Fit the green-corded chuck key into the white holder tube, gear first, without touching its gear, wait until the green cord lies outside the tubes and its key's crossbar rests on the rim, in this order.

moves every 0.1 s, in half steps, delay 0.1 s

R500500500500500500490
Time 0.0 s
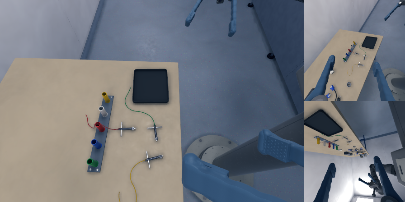C562 R540589360470546416595504468124e635591433 L518552259449567553586541530124e537564164

R495504494500498500500
R487512484500496500481
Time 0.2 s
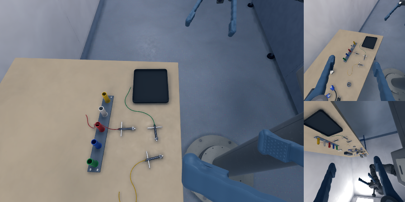C562 R540589360470546416595504468124e635590433 L518552259449567553586541530124e537564164

R471526465502490499500
R454540445502486499476e419518496
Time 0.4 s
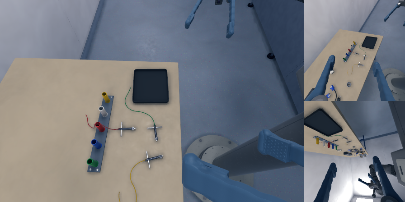C562 R537591356473546415596504472100e632590433 L518552259449568553586541530124e537564164

R439554428504484498500e393544482
R431560416504484498490
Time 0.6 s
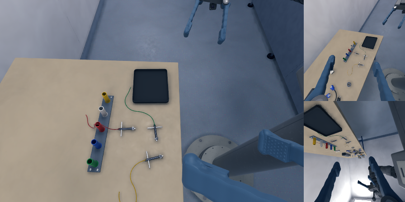C562 R533595351477547415597504476095e623593432 L518552259449568553586541530124e537564164

R429564413504484498500
R428566411504484498491
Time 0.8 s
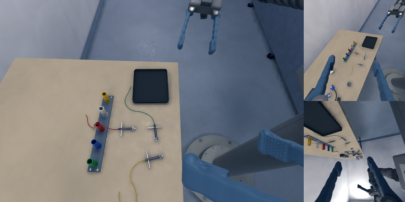C562 R527600344482548414598503481085e612599429 L518552259449568553586541530124e537564164

R430570410504484498500
R431570412504484498490
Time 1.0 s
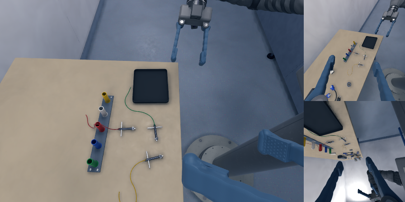C562 R521606336487548414599502486076e602603424 L518552259449568553586541530124e537564164

R433572411504484498500
R434572413504482498490
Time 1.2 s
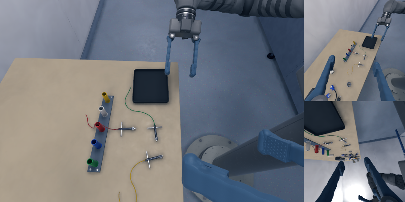C562 R515613328492549413600502491066e592606418 L518552259449568553586541530124e537564164

R436576413504482500500
R439578414504484500490
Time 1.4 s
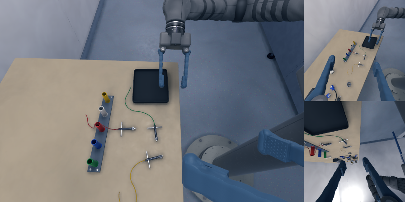C562 R509619321497550413600501498055e584609412 L518552259449568553586541530124e537564164

R443580414504484500500
R447582417504484498500e426520416
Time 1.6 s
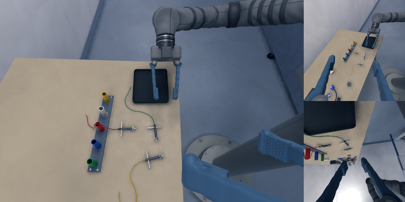C562 R504626313502551414600501503045e576610405 L518552259449568553586541530124e537564164

R457580428504486498500
R469574439504490498500
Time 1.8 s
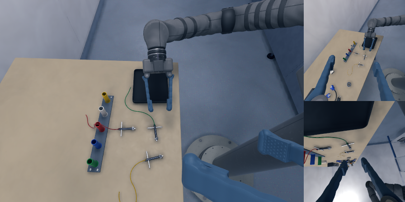C562 R500633306507552415600500508045e570612398 L518552259449568553586541530124e537564164

R483558457503494501500
R490542471
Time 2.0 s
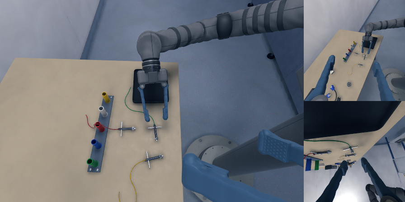C562 R498639302509552415599500511045e567613393 L518552259449568553586541530124e537564164

R497526486
R499512494
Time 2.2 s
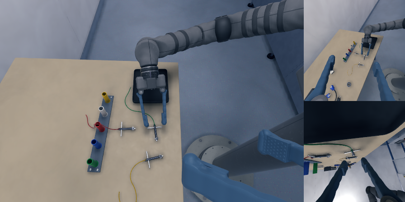C562 R498642300510552415599500511045e566613391 L518552259449568553586541530124e537564164

hold
hold
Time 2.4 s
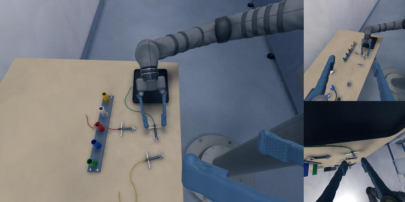C562 R498642300509553415599500511045e567614391 L518552259449568553586541530124e537564164

hold
R500502500500500500482
R500512491
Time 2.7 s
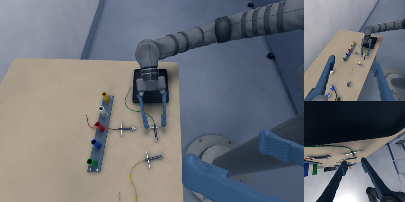C562 R498642300509553415599500511045e567614391 L518552259449567553586541530124e537564164

R502524481500498500474
R503532479
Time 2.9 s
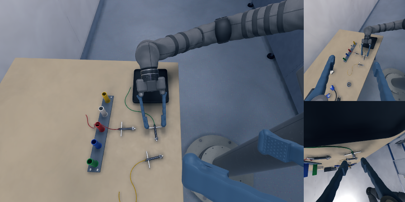C562 R498644299510552415599500511022e567614390 L518552259449567553586541530124e537564164

R503534483
R500528491
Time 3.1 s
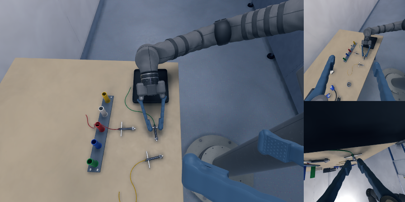C562 R498647297510552415599500512019e566615389 L518552259449568553586541530124e537564164

R500520496
R500512500
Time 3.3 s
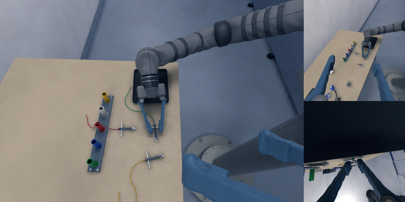C562 R498649296510552415599500512019e567616388 L518552259449567553586541530124e537564164

R500506500
hold
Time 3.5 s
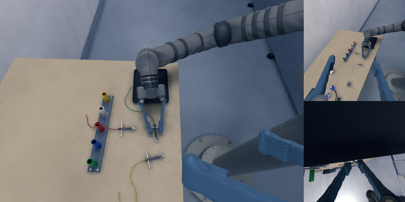C562 R498649296510552415599500512019e567616388 L518552259449567553586541530124e537564164

R500504500500500500490
R500504500500500500490
R500504500500500500490
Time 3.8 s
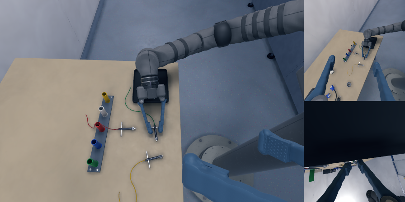C562 R498649296510552415599500512014e567616388 L518552259449567553586541530124e537564164

R498504501502502499486
hold
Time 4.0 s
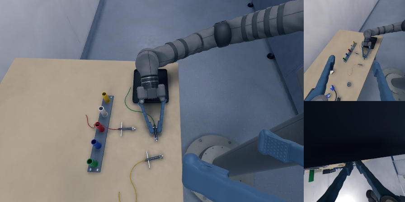C562 R498649296510552415599500512009e567616388 L518552259449567553586541530124e537564164

hold
R500504500500500500500
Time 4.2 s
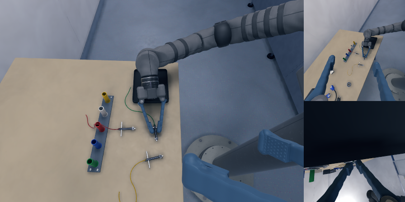C562 R498649296510553416599500511008e567616388 L518552259449567553586541530124e537564164

hold
hold
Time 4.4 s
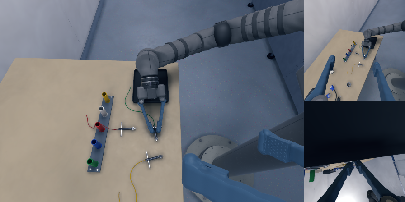C562 R498649296510552415599500512005e567616388 L518552259449567553586541530124e537564164

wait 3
R501492502
R501480502504498503500
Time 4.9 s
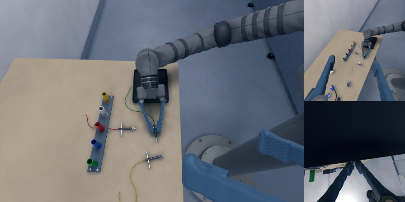C562 R498649296510552415599500512005e567616388 L518552259449567553586541530124e537564164

R498462501512494510500
R497448499522488516500
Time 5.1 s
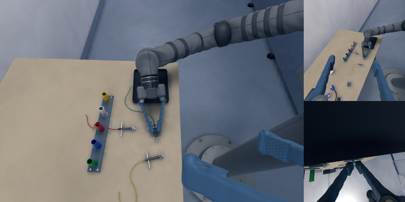C562 R498647297510553416599501512005e566614389 L518552259449567553586541530124e537564164

R494438501528482520500
R492436502533480521500e449432506
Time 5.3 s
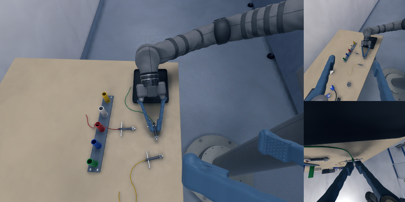C562 R498643296510560420599505516005e562609390 L518552259449567553586541530124e537564164

R487438505535480525500
R483442506535480525500
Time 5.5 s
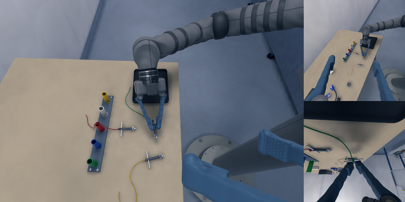C562 R497637297510568427597510523005e558603390 L518552259449568553586541530124e537564164

R476444510535478525500
R470450511535478525500
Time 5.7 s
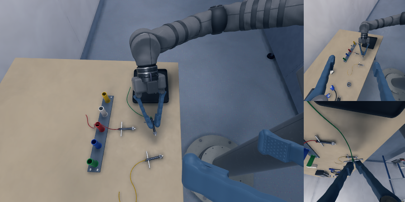C562 R495632297509576435594515530005e553596390 L518552259449568553586541530124e537564164

R462456513535478525500
R454464516536480527500
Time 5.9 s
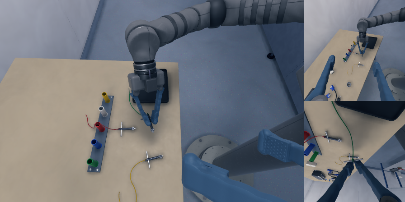C562 R492628298507583444591518538005e549588388 L518552259449568553586541530124e537564164

R450472521536480527500
R447478520536480527500
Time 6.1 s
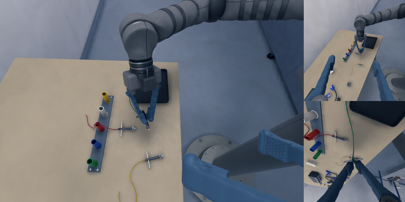C562 R488625300503589454587521546005e545581386 L518552259449568553586541530124e537564164

R445484521536480527500
R444488522536480527500
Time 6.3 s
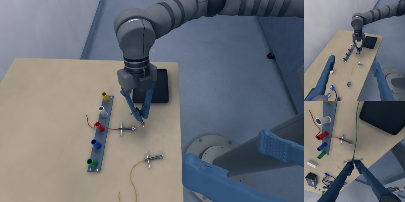C562 R484623302498593463582522553005e542574383 L518552259449568553586541530124e537564164

R445490523536480527500
R444494522535480525500
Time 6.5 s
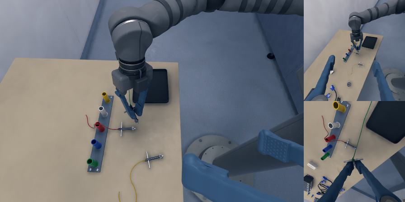C562 R479622303493596473576522560005e540569380 L518552259449568553586541530124e537564164

R444496522533480526500e485462465
R442500523534480528500e486470467
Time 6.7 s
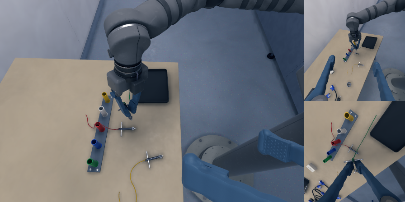C562 R474621305487598483571521567005e539565377 L518552259449568553586541530124e537564164

R442502523534480528500
R442502523536480527500
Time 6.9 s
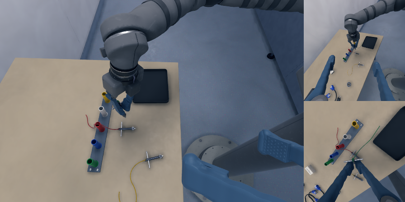C562 R469621307480598492565520574005e537563374 L518552259449568553586541530124e537564164

R444504522536480527500
R443506524536480527500
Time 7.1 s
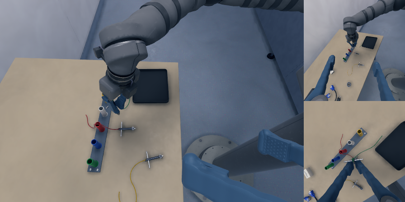C562 R464622309472596501559516579005e536560371 L518552259449568553586541530124e537564164

R445508523536480527500
R446510523533480526500
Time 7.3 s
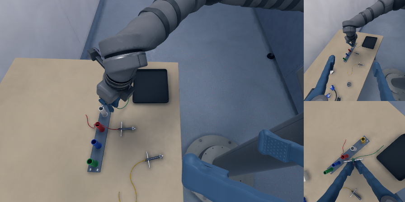C562 R459622311465593509552512584005e536559368 L518552259449568553586541530124e537564164

R453512517532480524500e495482478
R462514514530482523500e496476479
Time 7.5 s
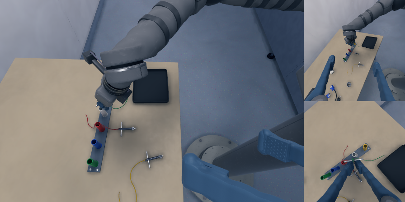C562 R454623313457589516546507588005e535558366 L518552259449568553586541530124e537564164

R476512510522488516500e496478484
R487510506512494510500e497484490
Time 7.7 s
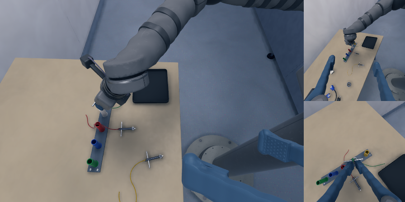C562 R451625314450584521541502591005e535556364 L518552259449568553586541530124e537564164

hold
R496504502
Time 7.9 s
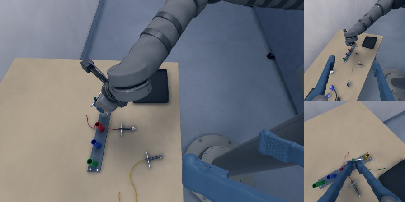C562 R450626315448582523540500592005e535555364 L518552259449568553586541530124e537564164

hold
R500500500
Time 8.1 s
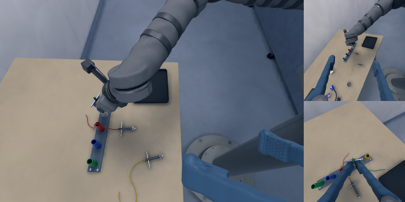C562 R449626315447582523540500592005e535555364 L518552259449567553586541530124e537564164

hold
hold
hold
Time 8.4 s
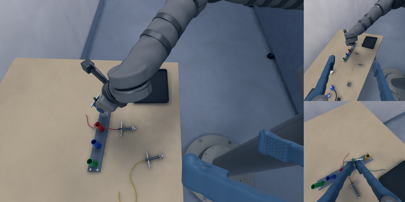C562 R450626315447582523540500592005e535555364 L518552259449567553586541530124e537564164

hold
R498508501
R498516501
R498524501
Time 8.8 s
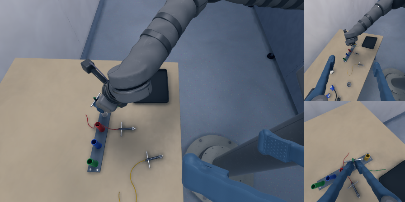C562 R449626315447582523540500592005e535556364 L518552259449567553586541530124e537564164

R500526500
R500528500
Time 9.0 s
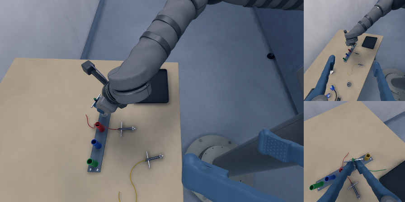C562 R449628315447582523540500592005e535557363 L518552259449567553586541530124e537564164

R500530500
R500530500
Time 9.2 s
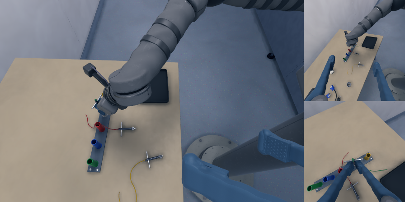C562 R449631315447582523540500592005e535559363 L518552259449567553586541530124e537564164

R500528500e500510496
R500524500e499502494
